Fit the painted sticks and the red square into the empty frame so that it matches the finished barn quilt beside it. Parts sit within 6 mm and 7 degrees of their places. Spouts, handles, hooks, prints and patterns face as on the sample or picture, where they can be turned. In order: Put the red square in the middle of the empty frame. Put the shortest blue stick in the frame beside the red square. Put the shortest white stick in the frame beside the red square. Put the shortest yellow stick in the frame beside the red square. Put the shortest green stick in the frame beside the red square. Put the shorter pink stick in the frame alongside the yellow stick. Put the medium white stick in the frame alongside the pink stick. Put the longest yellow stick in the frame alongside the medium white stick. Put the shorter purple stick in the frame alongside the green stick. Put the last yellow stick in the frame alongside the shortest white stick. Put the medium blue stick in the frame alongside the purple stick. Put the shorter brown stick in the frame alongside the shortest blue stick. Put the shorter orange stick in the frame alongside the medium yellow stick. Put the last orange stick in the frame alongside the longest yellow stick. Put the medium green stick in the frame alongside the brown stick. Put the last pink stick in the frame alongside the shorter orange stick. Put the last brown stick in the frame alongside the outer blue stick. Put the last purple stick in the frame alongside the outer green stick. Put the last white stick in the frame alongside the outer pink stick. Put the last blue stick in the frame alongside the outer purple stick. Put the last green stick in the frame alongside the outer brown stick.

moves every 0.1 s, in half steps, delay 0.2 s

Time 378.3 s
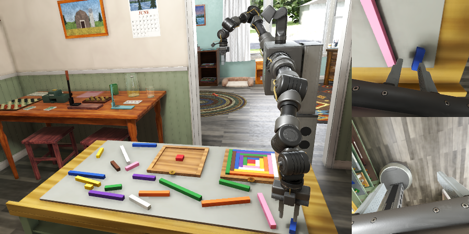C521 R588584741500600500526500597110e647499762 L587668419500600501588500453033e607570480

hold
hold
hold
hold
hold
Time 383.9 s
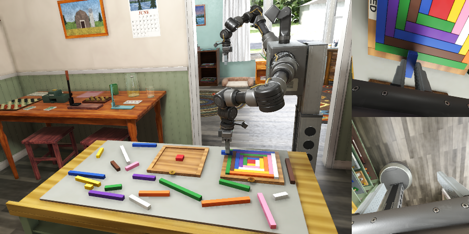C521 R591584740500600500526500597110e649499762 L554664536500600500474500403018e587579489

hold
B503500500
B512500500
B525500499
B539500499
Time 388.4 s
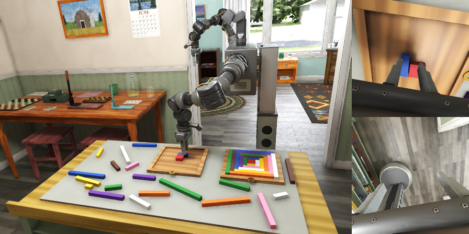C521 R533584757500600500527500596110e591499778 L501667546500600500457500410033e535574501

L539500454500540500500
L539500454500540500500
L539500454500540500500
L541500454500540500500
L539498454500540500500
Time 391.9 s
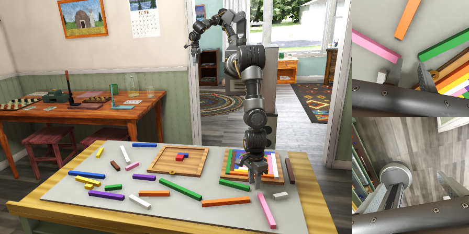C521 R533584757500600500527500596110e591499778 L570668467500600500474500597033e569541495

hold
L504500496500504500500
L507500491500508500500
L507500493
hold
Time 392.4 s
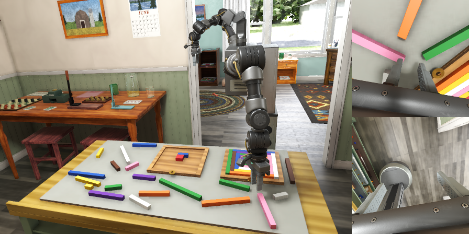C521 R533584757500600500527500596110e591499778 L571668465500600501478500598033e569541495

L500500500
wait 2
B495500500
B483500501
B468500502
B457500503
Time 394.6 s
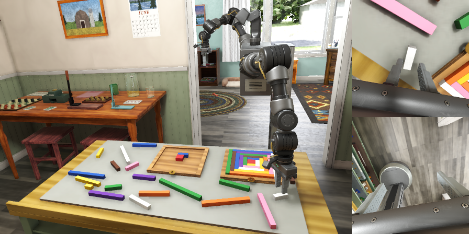C521 R552584751500600500526500597110e610499772 L593668459500600500478500598033e591541489

L491524495
L494536499
L500528502
L502512500
L502502500
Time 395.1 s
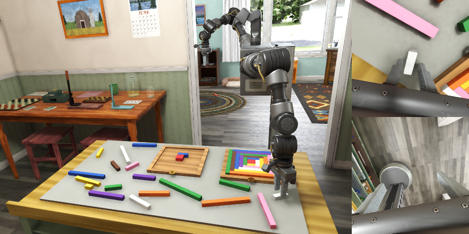C521 R552584751500600500526500597110e610499772 L592673458500600501479499598033e589547488

hold
hold
L500500500500500500478
hold
hold
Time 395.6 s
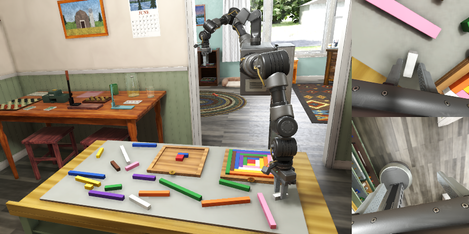C521 R552584751500600500526500597110e610499772 L592674458499600500479499598033e589547488

hold
hold
hold
hold
hold
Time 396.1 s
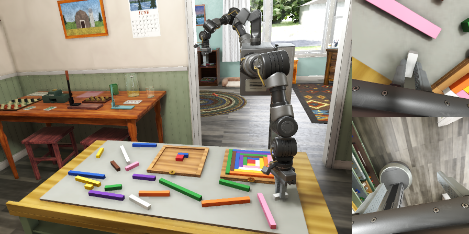C521 R552584751500600500526500597110e610499772 L592674458499600500479499598018e589547488

L500496500
L500480500500500500490
L500462502
L499460508500496500500
L498470516500490500500
L495482530500484500500
L495488544500476500500
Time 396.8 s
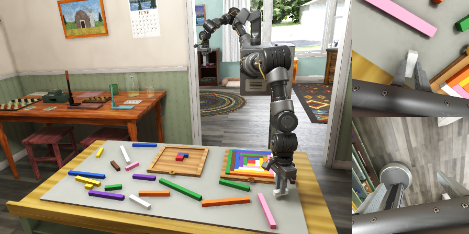C521 R552584751500600500526500597110e610499772 L592667459499600500477500597018e591540490

L491492559500470500500
L492492568500464500500
L490494571502462500500
L492496574502460500500
L490500571500462500500e516490504
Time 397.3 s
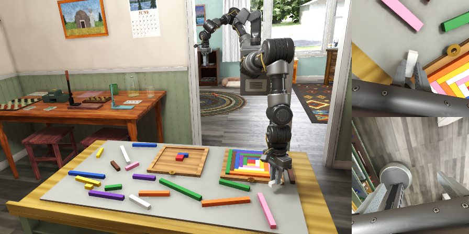C521 R552584751500600500526500597110e610499772 L590665472500600500454500589018e594534492

L490500571500462500500
L490500573502462500500
L492500574502462498500
L490500573500462500500
L490500571500462500500
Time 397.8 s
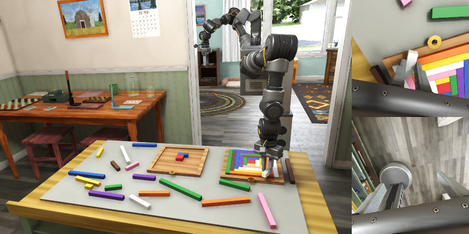C521 R552584751500600500526500597110e611499772 L588664491499600500427499568018e596532492

L490500573500462500500
L492500570502462500500
L493500564502466500500
L494498554500472500500
L494498540500480500500
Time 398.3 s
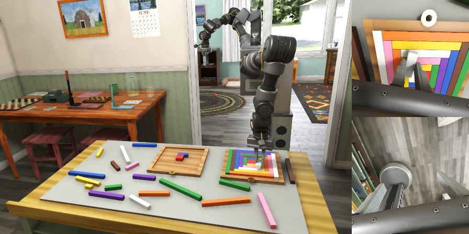C521 R552584751500600500526500597110e611499772 L585664509499600500408499540018e594535491

L495498526500486500500
L499498512
L502498504
hold
hold
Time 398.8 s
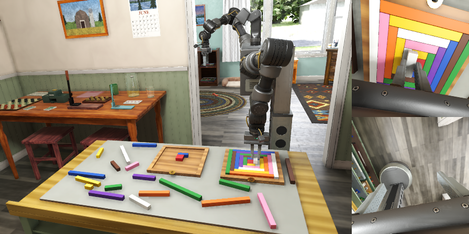C521 R552584751500600500526500597110e611499772 L584664516499600500404499527018e592536491

B502500500
B510500500
B520500500
B532500500
B541500500
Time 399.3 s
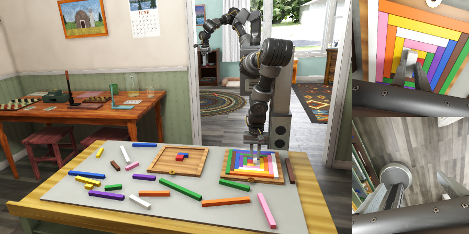C521 R550584751500600500526500597110e607499773 L581664517499600500404499527018e588536492

B551500500
B557500500
B564500500
B568500500
B570500500
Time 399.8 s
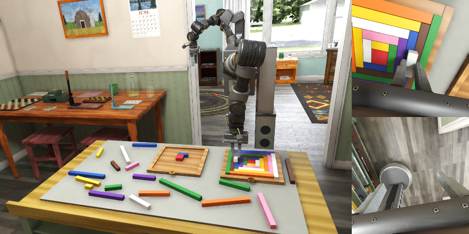C521 R523584758500600500526500597110e581499780 L555664524499600500404499527018e563536499

B571500500
B570500500
B565500500
B561500500
B555500500
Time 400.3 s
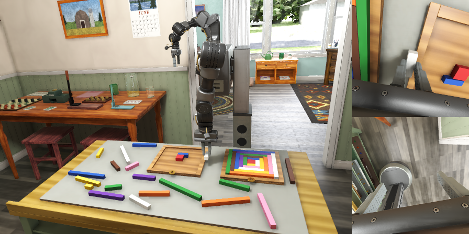C521 R488584768500600500526500597110e546499790 L520664534500600500404500527018e528536508

B547500500
B537500500
B527500500
B517500500
hold
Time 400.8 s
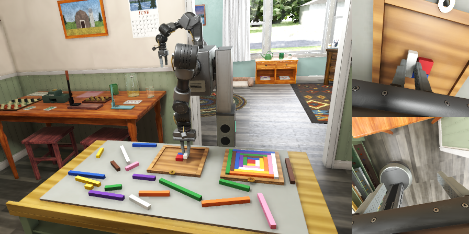C521 R465585774501600500526500597110e524499796 L498664540500600500404500527018e506536514

hold
hold
hold
hold
hold
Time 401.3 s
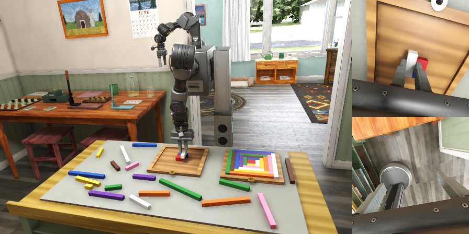C521 R465584774500600500526500597110e523499796 L497664540499600500404499527018e505536515

hold
hold
L506508501
L510514499
L508512499500498498500
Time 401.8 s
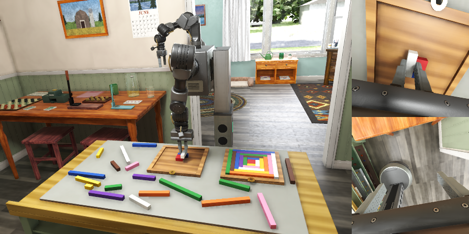C521 R465584774500600500526500597110e523499796 L497664540499600500404499527018e505536514

hold
hold
hold
L500512502
L500524502498500502500
L498526504
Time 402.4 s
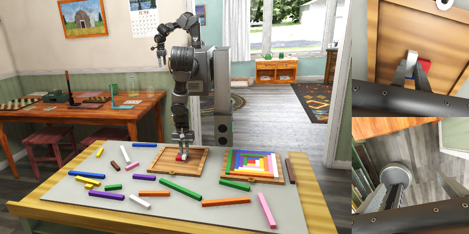C521 R465584774500600500526500597110e523499796 L498666540500600500404500526018e504539514

L495516506
L496510504
L498506504500500500510
L500502502500500500506
hold
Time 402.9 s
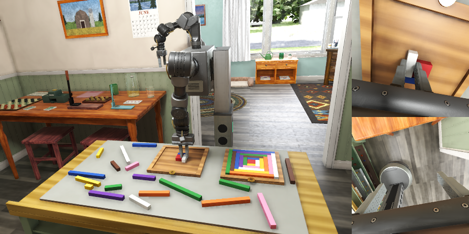C521 R465584774500600500526500597110e523499796 L497671541500600499404500526018e501544513

hold
L500498500
L498486498
L492474495500496500500
L479478486500488500500
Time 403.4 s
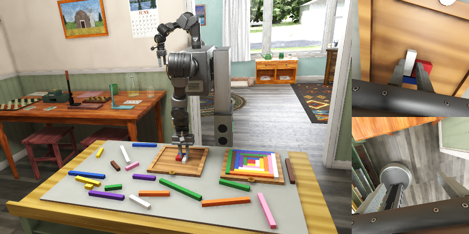C521 R465584774500600500526500597110e523499796 L497671541500600499404500527024e501543513

L465490474500480500500
L448498460502472500500
L437500451500466500500
L431500448500462500500
L431500448500460500500
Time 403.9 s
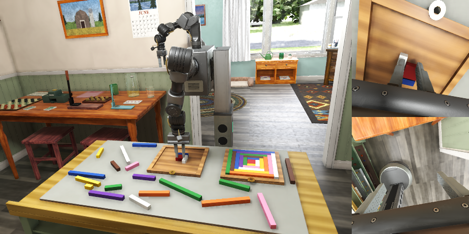C521 R465584774500600500526500597110e523499796 L489667534500600500401500511024e501538514

L431500448500460500500
L431500448500462500500
L431500448500462500500
L431500448500460500500
L431500448500460500500e487530494
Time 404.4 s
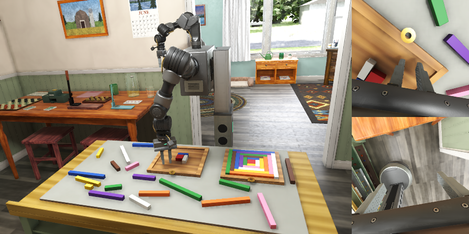C521 R465584774500600500526500597110e523499796 L472667521500600500403500477024e497541514

L430500446498462500500
L429506448498462500500
L431512448500462500500
L431510448500460502500
L432502446498460502500
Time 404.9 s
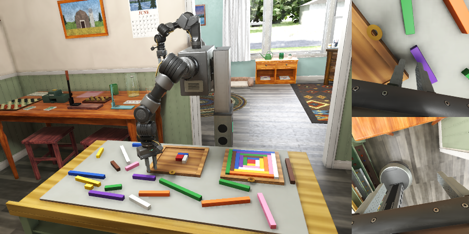C521 R465584774500600500526500597110e523499796 L454668508500600500417500445024e491550512

L432496446498462500500
L429496448500462500500
L431496450500462500500
L431496448498462502500
L437498451498466502500
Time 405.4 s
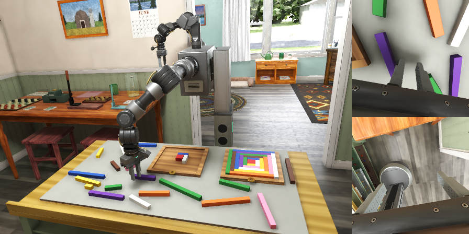C521 R465584774500600500526500597110e523499796 L437668494500600500440500420024e482563514

L448498460498470500500
L465498472498478500500
L478498483498486500500
L489498491
L496500498500498500500
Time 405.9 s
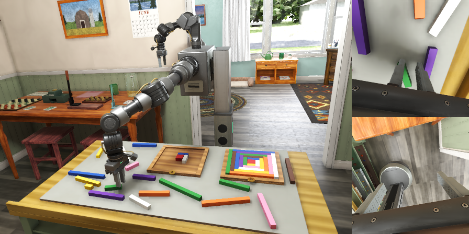C521 R464584774500600500526500597110e523499796 L424667484500600500463500407024e469577519

L500500496
L500500498
hold
B504500500
B515500499
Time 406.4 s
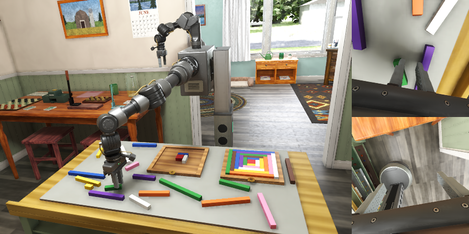C521 R465584774500600500526500597110e523499796 L423668484500600500464500407024e467578520

B531500499
B545500498
B554500498
B559500497
B557500497
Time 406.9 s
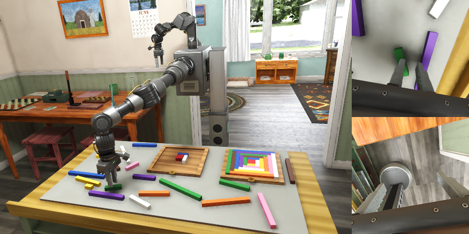C521 R452584778500600500526500596110e507499801 L409667487499600500464500407024e451578524

B549500498
B537500498
B521500499
hold
hold
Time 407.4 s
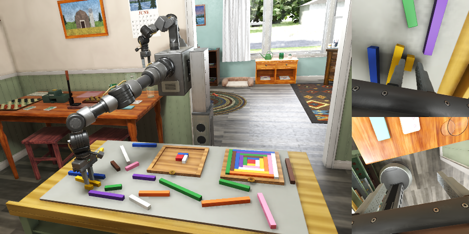C521 R427585786501600500527500596110e486499807 L383668495500600500463500407024e428578531

hold
hold
hold
hold
hold
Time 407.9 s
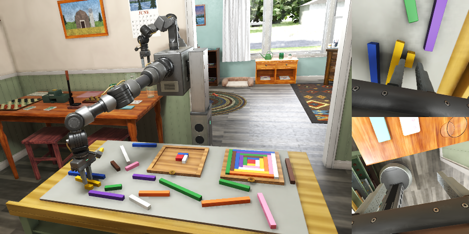C521 R428584785500600500527500596110e487499807 L383667495500600500463500407024e428578531

hold
hold
hold
L500506500
L502508500
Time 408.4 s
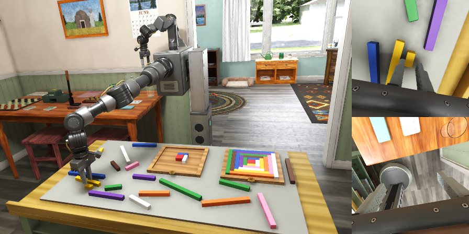C521 R428584785500600500527500596110e486499807 L383667495500600500463500407024e428578531

L504506500
hold
hold
L500500500
hold
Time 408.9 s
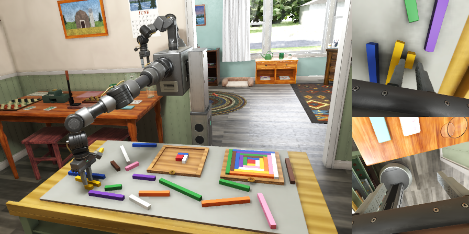C521 R428584785500600500527500596110e486499807 L384669495500600500463500407024e428578531

L500508500
L500522500
L500530500502500498500
L500524500
L498512500
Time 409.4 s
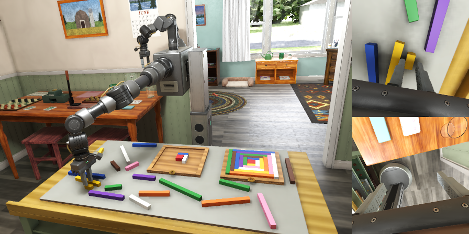C521 R428584785500600500527500596110e486499807 L384671495500600500463500407024e426581532

hold
hold
hold
L500500500500500500487
hold
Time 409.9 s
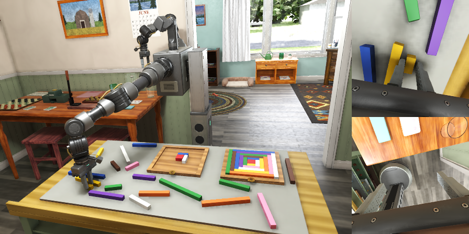C521 R428584785500600500527500596110e486499807 L384674495500600501463501407024e424582534

hold
hold
L502488500
L502470500
L506460503
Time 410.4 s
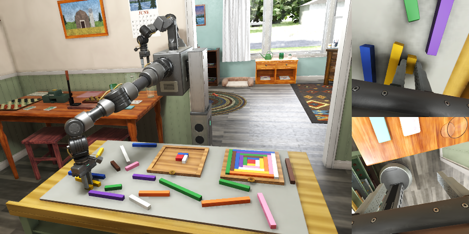C521 R428584785500600500527500596110e486499807 L383674495500600501463501407018e425582533

L515464508500498500500
L534476516498498500500
L553488528
L575496545500498500500
L594498557
